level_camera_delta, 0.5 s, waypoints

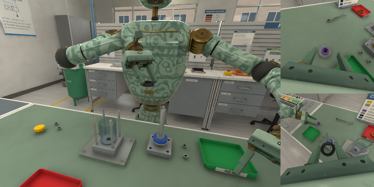R 30 122 440, 37 67 -64, -86 -1 -51, 44. L 281 301 202, -65 66 -36, -50 -2 87, 67. Base. Camera 351, 1 37 93, 100 -2 0

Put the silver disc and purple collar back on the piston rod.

R500500500500500500490 L503500497500499499500 B500500500
